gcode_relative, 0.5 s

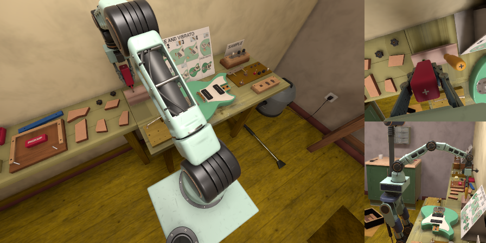R 670 56 152, 0 -1 -100, -1 -100 1, 41. Base. Camera -18 101 670, 48 -27 -83, -49 -87 0

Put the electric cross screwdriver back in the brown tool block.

G91 G1 X-0.4 Y-0.5 Z-12.2 A0.0 B0.0 C0.0 S31.8
